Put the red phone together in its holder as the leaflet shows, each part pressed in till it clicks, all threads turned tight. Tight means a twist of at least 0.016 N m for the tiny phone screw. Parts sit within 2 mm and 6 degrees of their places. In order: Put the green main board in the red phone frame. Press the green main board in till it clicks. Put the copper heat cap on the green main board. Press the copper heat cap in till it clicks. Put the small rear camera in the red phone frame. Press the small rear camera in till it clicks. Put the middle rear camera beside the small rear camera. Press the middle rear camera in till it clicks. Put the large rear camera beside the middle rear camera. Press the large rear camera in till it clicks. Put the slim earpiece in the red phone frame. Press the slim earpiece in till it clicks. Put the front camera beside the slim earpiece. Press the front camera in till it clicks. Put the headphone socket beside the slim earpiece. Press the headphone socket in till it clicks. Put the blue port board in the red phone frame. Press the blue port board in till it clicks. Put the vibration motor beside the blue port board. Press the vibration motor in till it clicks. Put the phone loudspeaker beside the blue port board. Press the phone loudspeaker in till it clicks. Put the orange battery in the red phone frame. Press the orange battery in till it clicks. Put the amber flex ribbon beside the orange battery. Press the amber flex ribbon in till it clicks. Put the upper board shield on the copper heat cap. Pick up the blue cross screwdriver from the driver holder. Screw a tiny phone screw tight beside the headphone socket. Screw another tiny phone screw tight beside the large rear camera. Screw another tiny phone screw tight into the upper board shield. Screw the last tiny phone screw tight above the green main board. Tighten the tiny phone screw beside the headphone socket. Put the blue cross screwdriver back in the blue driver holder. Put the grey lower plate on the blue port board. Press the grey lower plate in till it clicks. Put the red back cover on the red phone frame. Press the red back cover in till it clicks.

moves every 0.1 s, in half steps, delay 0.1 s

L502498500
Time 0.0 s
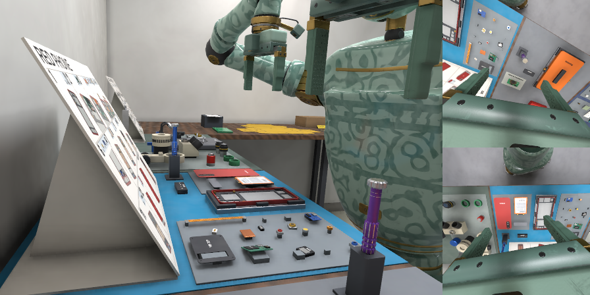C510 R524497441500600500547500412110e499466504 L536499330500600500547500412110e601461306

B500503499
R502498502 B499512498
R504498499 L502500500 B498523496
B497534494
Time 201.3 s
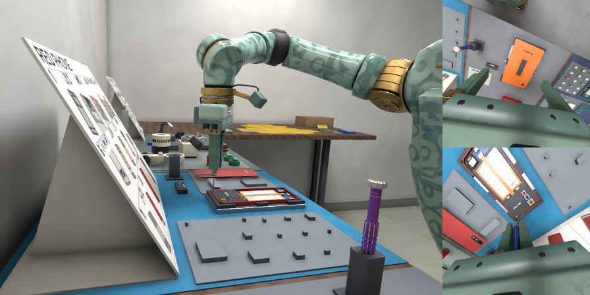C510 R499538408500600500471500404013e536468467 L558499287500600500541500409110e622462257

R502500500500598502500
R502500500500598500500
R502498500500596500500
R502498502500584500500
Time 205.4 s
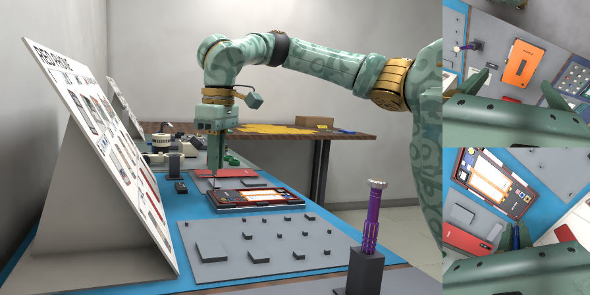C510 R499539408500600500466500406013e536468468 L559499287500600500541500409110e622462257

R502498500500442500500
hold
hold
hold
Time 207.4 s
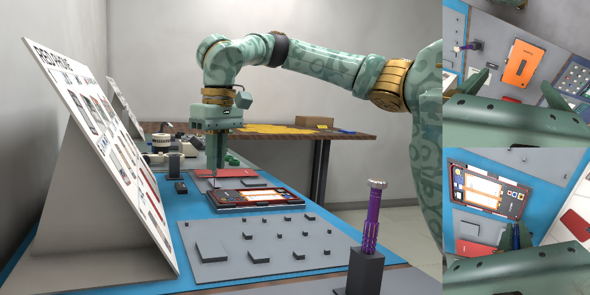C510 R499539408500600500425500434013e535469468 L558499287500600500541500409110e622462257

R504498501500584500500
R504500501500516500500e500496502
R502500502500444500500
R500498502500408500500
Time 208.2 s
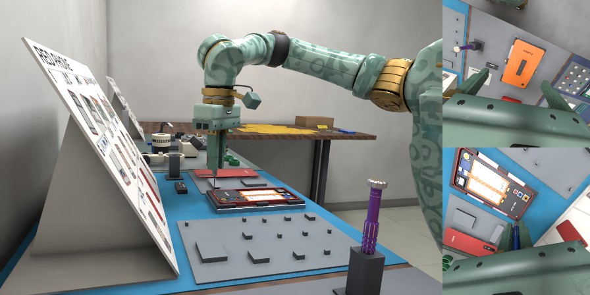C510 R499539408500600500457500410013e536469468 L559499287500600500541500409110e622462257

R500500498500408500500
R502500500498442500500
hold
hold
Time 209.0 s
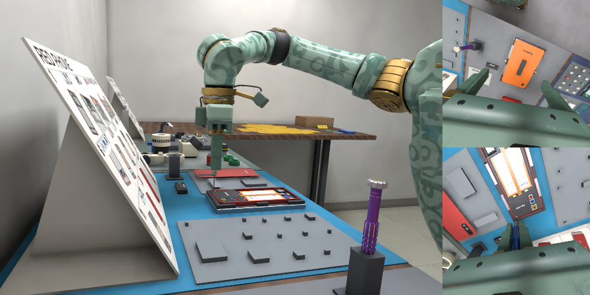C510 R499538407500600500509500400013e536467467 L558499287500600500541500409110e622462257

R502484502
hold
R500496500
hold
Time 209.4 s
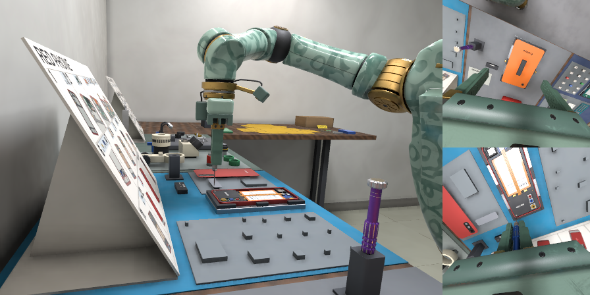C510 R499536407500600500509500400013e536466467 L559499287500600500541500409110e622462257

hold
R502506500
R502514500500508500500
R502512502500540500500
R500506502500576500500
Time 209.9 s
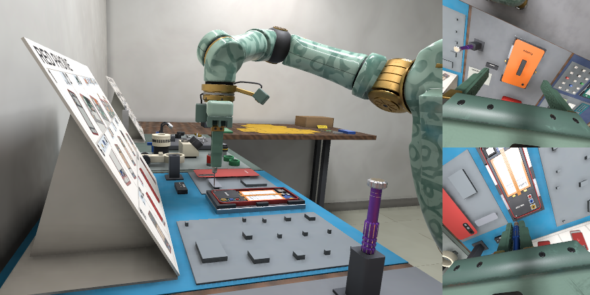C510 R499537407500600500507500400013e536467467 L559499287500600500541500409110e622462257

R500502502500594500500
R500500500500598500500
R502500500500598500500
R502500500500598502500
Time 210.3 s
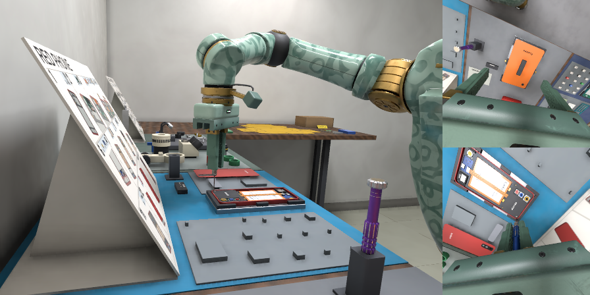C510 R499538408500600500446500416013e535469468 L558499287500600500541500409110e622462257

R504498499500598502500e498502502
R504498499500584500500
R502498502498516500500
R500500502498442500500
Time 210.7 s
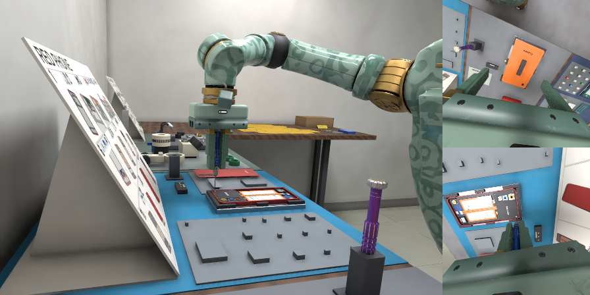C510 R500538408500600500405500470013e535469468 L559498287500600500541500409110e622462257

R500500502500408500500
R500500500500404500500
R500498500500404500500e501490492
R500500498500402500500
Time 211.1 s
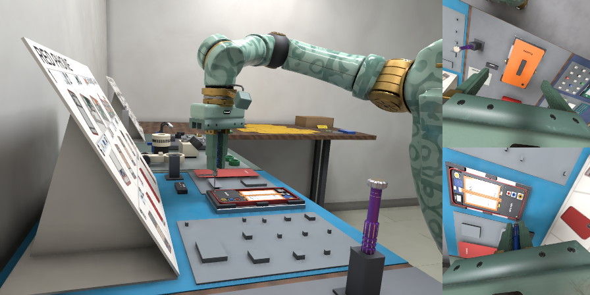C510 R499539408500600500434500425013e535469468 L559499287500600500541500409110e622462257

R500498498500402500500
R502498500500410500500
R502498500500444500500
R502500500500480500500
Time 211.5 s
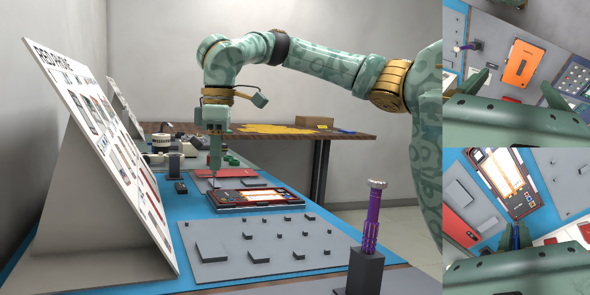C510 R499539407500600500499500400013e536468468 L558499287500600500541500409110e622462257

R502500500500496500500
hold
R502498502
R502492500
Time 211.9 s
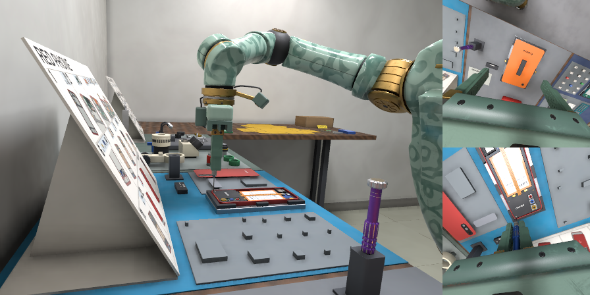C510 R499539407499600500509500400013e536468467 L558499287500600500541500409110e622462257

R502488500
R502484500
R500486502
R500490500
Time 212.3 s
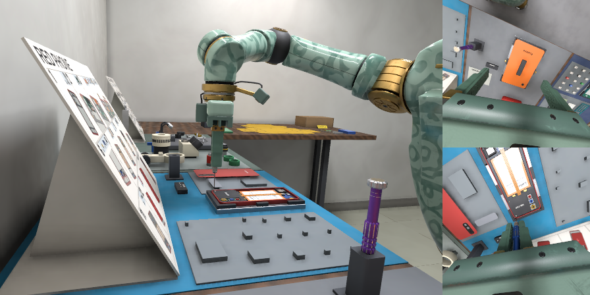C510 R500536407500600500509500400013e536467468 L559499287500600500541500409110e622462257

R500496500
hold
hold
R502506502
R502514502500506500500
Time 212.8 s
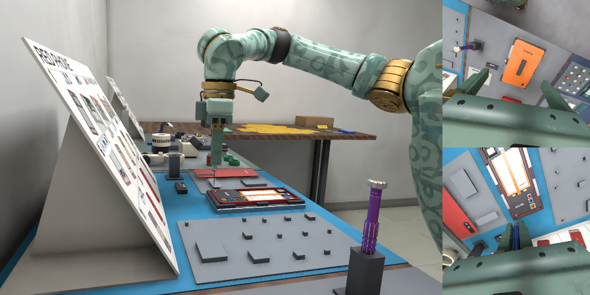C510 R499536407500600500509500400013e536466468 L558499287500600500541500409110e622462257

R500514502500540500500
R500508502500578500500e500502502
R502500500500594500500
R502498500500596500500
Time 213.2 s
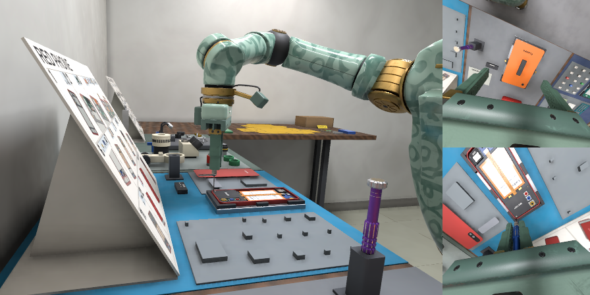C510 R499539408500600500479500402013e536468468 L558499287500600500541500409110e622462257

R502500500500598500500
R502500500500598500500
R502498500500596500500
R504498499500584500500
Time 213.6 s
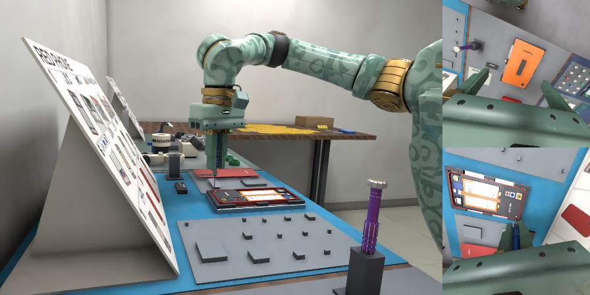C510 R499539408500600500419500441013e535469468 L558499287500600500541500409110e622462257

R502500502500516500500
R500500502498444500500
R500498502498410500500e500492500
R500498502500402500500
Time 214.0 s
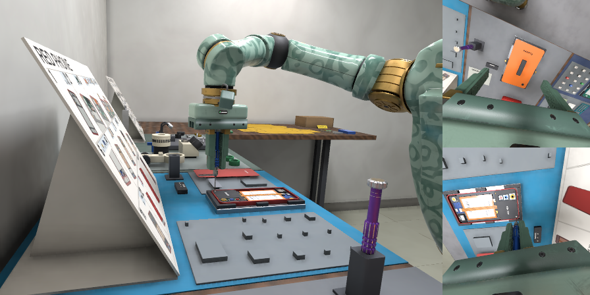C510 R500539408500600500412500453013e535470469 L558499287500600500541500409110e622462257

R500500500500402500500
R500500498500404500500
R500498498500404500500
R502498498500408500500
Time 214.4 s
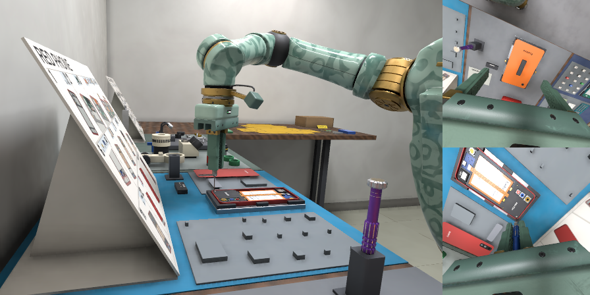C510 R499539408500600500466500406013e536468468 L558499287500600500541500409110e622461257

R502498500498442500500
R502500502500480500500
hold
R502500500500500500500
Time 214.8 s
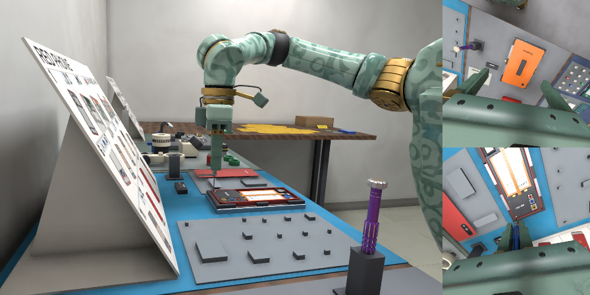C510 R499539408500600500509500400013e536468468 L558499287500600500541500409110e622461257

hold
R502498500
R502492500e504490499
R502488500
R502484500
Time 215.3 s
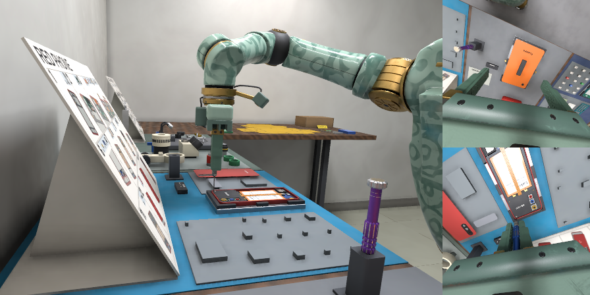C510 R499538408500600500509500400013e536467468 L558499287500600500541500409110e622462257

R500484502
R500490502
hold
hold
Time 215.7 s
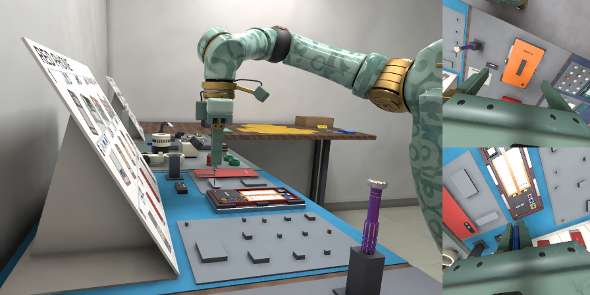C510 R499536408500600500509500400013e536466468 L559498287500600500541500409110e622462257

R500506500
R502514500500506500500
R502514502500540500500
R500508502500578500500
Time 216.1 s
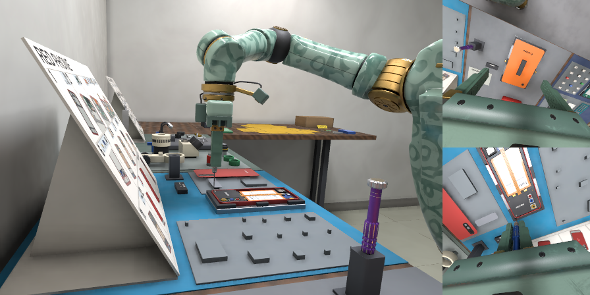C510 R499537407500600500507500400013e536466467 L559499287500600500541500409110e622462257

R500502502500594500500
R500498500500596500500
R502498500500598500500
R502500500500598502500
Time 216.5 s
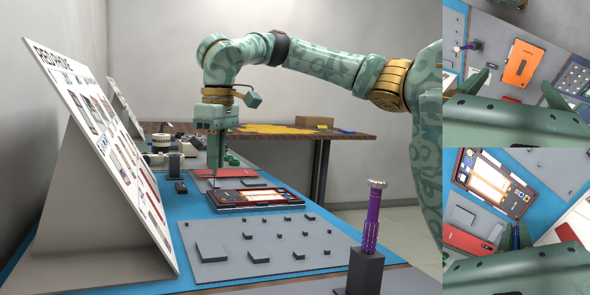C510 R499538408500600500446500416013e535468468 L558499287500600500541500409110e622462257

R502500500500598502500e498502500
R504500499500584500500
R504498501500516500500
R502500502500442500500
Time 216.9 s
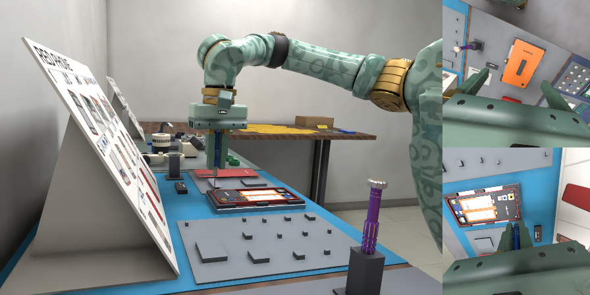C510 R499539408500600500405500470013e535469468 L559498287500600500541500409110e622462257

R500498502500408500500
R498498500500404500500
R498500500500404500500
R500500498500402500500
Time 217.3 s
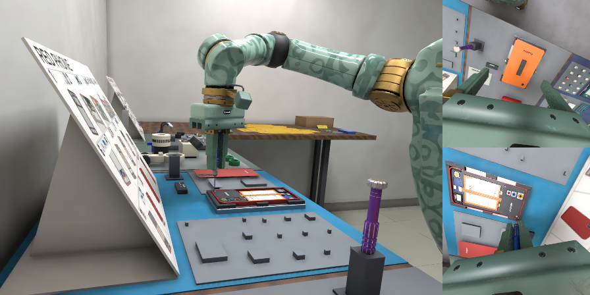C510 R499539408500600500435500424013e536469468 L559499287500600500541500409110e622462257

R500500498500402500500e501490494
R500498500500410500500
R502498500498444500500
R502500500500480500500
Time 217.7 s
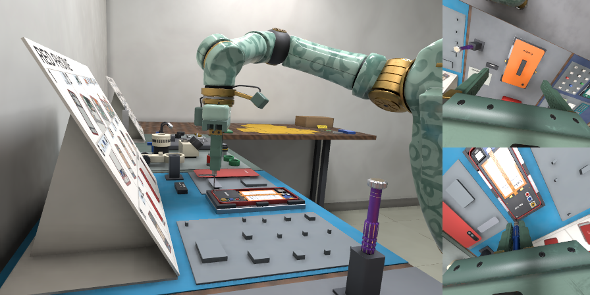C510 R499539408500600500500500400013e536467467 L559499287500600500541500409110e622462257

R502500500500496500500
hold
R502498500
R502494500
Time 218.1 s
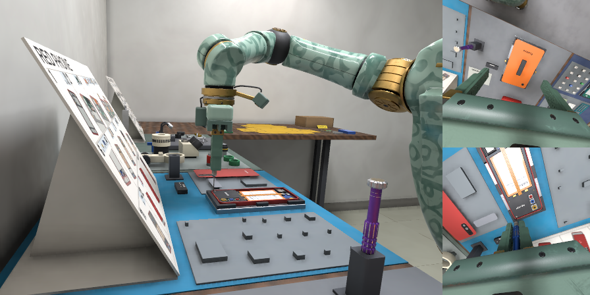C510 R499539408500600500509500400013e536467467 L559499287500600500541500409110e622462257

R502488500
R500484500
R500484502
hold
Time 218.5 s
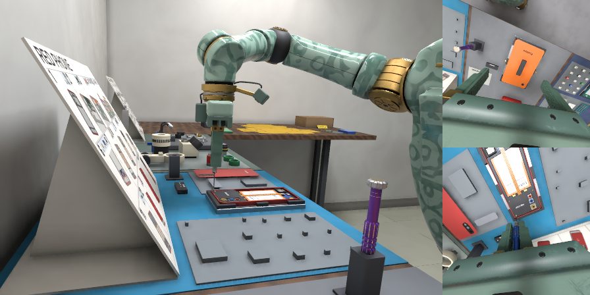C510 R499536407500600500509500400013e536466468 L559499287500600500541500409110e622462257

R502496500
hold
hold
R500506502
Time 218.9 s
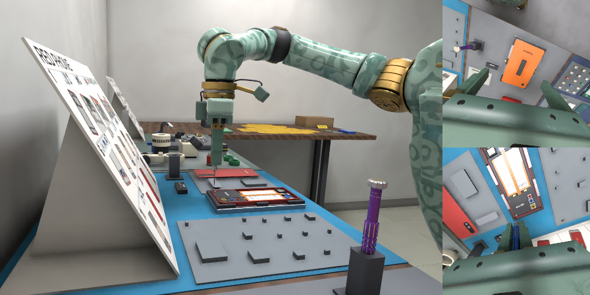C510 R499536407500600500509500400013e536466468 L558499287500600500541500409110e622462257

R500514502500506500500
R500514502500540500500
R500508502500578500500
R502502502500594500500
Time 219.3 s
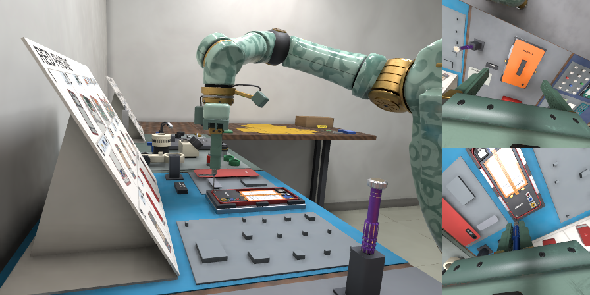C510 R499538408500600500488500401013e536467468 L558499287500600500541500409110e622462257

R502500500500596500500
R502498500500596500500e500502498
R502498500500598500500
R502498500500598502500
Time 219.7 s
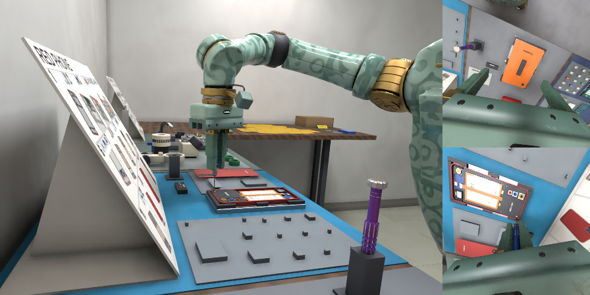C510 R499539408501600500426501433013e535469468 L558499287500600500541500409110e622462257

R502498500500584502500
R502500502500516500500
R502500502500444500500
R500498502500410500500
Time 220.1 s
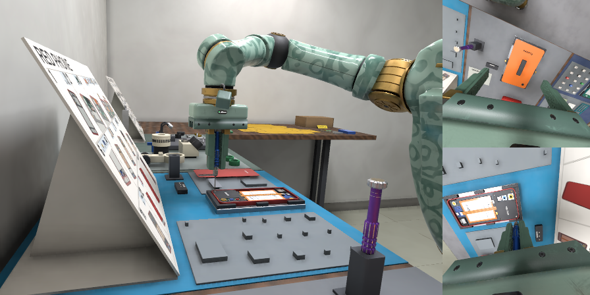C510 R500539408500600500408500460013e535470468 L558499287500600500541500409110e622462257

R500498502500402500500e503488495
R500500500500402500500
R500500498500402500500
R500500498500404500500
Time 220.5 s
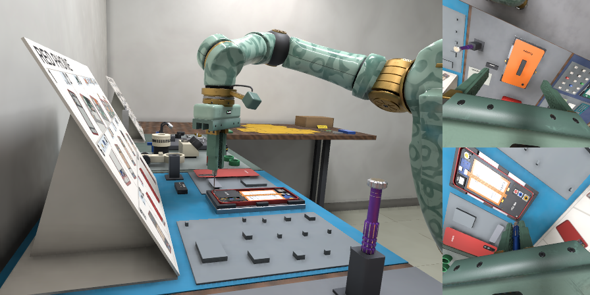C510 R499539408500600500458500409013e536468468 L559499287500600500541500409110e622462257

R502498500500410500500
R502498500500442500500
hold
hold
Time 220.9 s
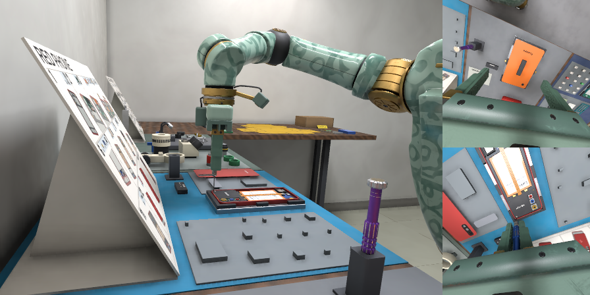C510 R499539408500600500509500400013e536467468 L558499287500600500541500409110e622462257

hold
R500502502500548500500
R500502502500598500500
R500504502500618500500e500504502
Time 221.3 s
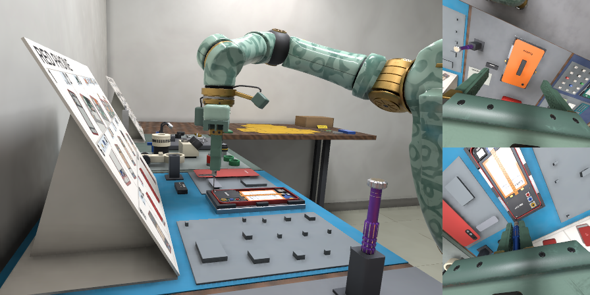C510 R499539408500600500485500401013e536468468 L559498287500600500541500409110e622462257

R500506500500618500500
R502508500500618500500
R502508500500620500500
R502510502500620500500
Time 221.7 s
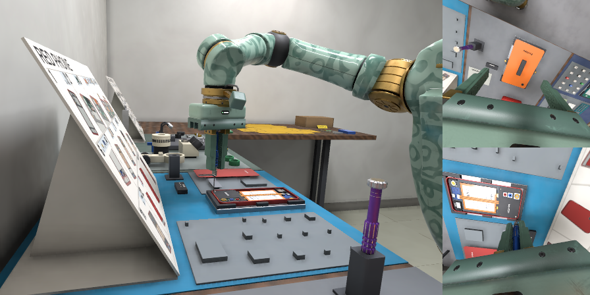C510 R499539407499600500414500449013e535469468 L559498287500600500541500409110e622462257

R502510502500618498500
R505510503500618498500e498508502
R505510503500620498500
R504510501500620498500
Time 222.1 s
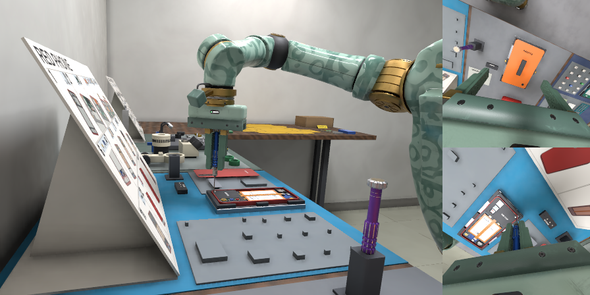C510 R499539407499600500406499534013e535470468 L559499287500600500541500409110e622462257

R504510501500620498500
R504510501500618498500
R504510501499618496500
R506510499497618496500e498508500
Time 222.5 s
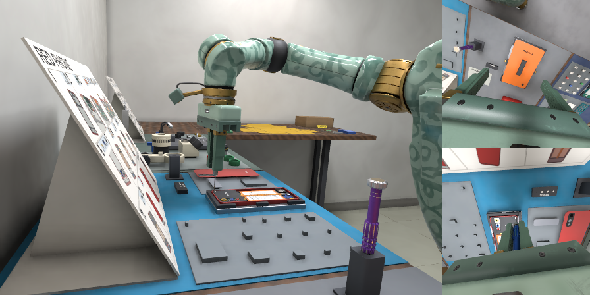C510 R499539408498600501466499594013e535472469 L559499287500600500541500409110e622462257

R506510499498620498500e498508500
R506510497500620498500
R506510497497618496500
R504510497495618497500
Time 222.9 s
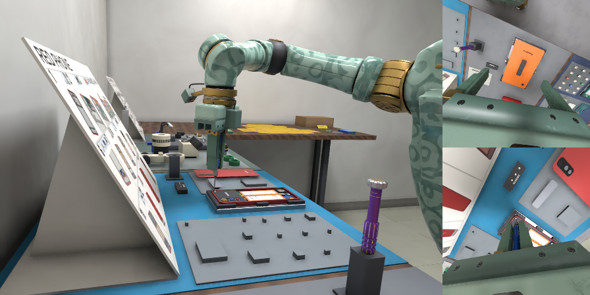C510 R499539408498600502552499585013e535474469 L559499287500600500541500409110e621462257

R504510497495618497500
R504510497497618496500
R504510497497620496500
R504510499498620498500e498512500
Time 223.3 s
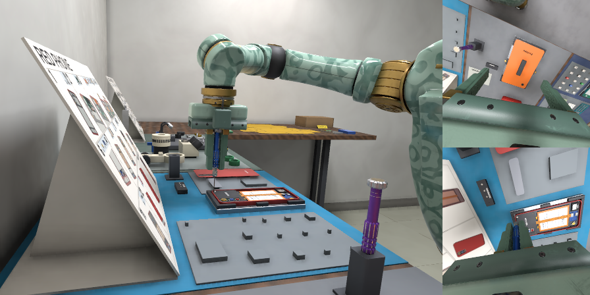C510 R499539407499600500599501515013e534477470 L559499286500600500541500409110e622462257

R502510502500610500500e500506502
R500510502502570498500
hold
hold
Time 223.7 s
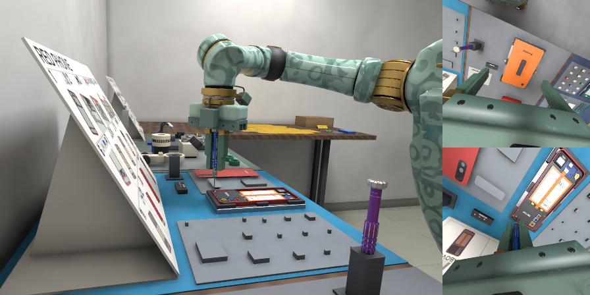C510 R499539407500600500588500453013e534478470 L559498286500600500541500409110e622462257

R501510504500500500500
hold
R501508504
R500504502
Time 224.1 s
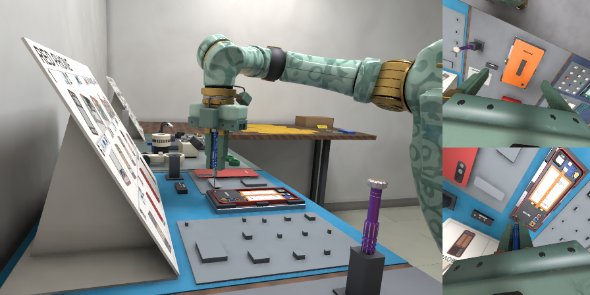C510 R499539407500600499588500452013e534478470 L559498287500600500541500409110e622462257

R500498502502496500500
R500498502502474500500
R502496502500448500500
R502496502500422500500
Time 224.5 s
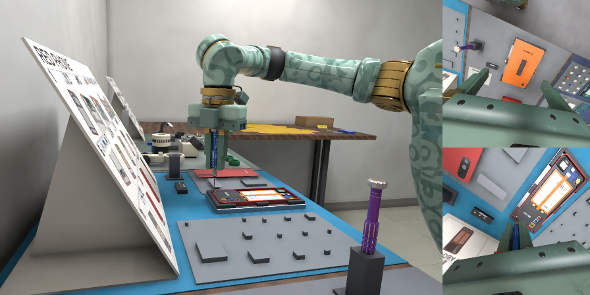C510 R499539407500600500593500464013e534478470 L558499287500600500541500409110e622462257

R502496502500404500500
R502496500500398500500
R502498500500398500500
R502498500500396500500
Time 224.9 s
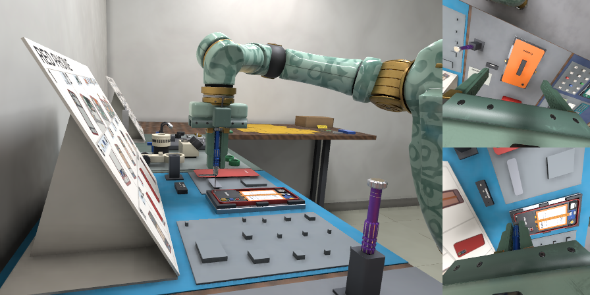C510 R499538407500600500594500533013e534476470 L558498287500600500541500409110e622462257

R502496502498396500500e504484501
R500496502498396500500
R502496500500396500500
R502498500500396500500
